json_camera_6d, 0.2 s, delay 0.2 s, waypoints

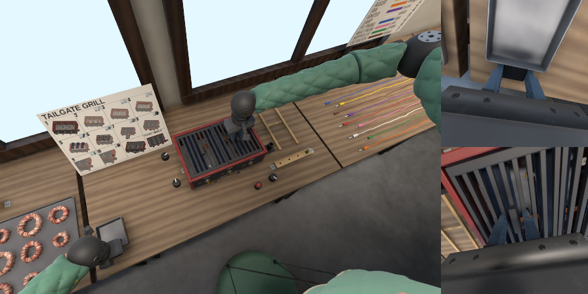R 68 -45 880, -4 47 88, -92 34 -22, 30. L -387 395 772, -4 47 88, 90 -37 24, 39. Base. Camera 905, 4 -47 -88
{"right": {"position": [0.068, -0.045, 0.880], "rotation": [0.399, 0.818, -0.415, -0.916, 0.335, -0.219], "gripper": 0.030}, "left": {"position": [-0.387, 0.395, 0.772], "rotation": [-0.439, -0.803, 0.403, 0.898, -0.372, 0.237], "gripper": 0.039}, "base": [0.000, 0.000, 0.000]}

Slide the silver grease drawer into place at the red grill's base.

{"right": {"position": [0.099, -0.050, 0.850], "rotation": [0.393, 0.820, -0.417, -0.919, 0.333, -0.213], "gripper": 0.030}, "left": {"position": [-0.336, 0.368, 0.766], "rotation": [-0.438, -0.806, 0.399, 0.898, -0.371, 0.237], "gripper": 0.029}, "base": [0.000, 0.000, -0.001]}
